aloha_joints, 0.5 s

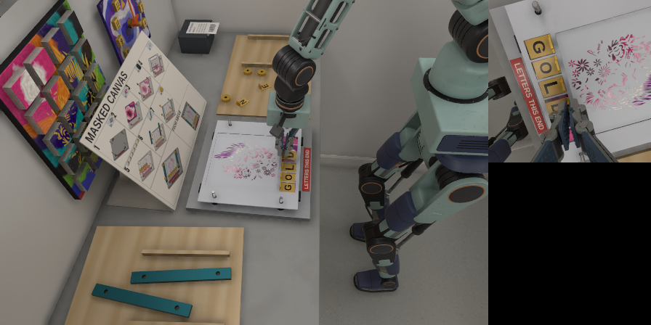R joints -10 32 13 118 -23 31 -49, 443 128 76, 5 -7 -100, 100 -2 5, 3. Torso joints 426. Base. Camera 435 742 799, 12 -61 -78, -99 -11 -6
[-0.166, 0.565, 0.224, 2.055, -0.398, 0.548, -0.852, 0.02, 0.426, 0.000, 0.000, 0.000]

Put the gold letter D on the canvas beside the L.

[-0.171, 0.578, 0.217, 2.054, -0.405, 0.534, -0.845, 0.00, 0.426, 0.000, 0.000, 0.000]
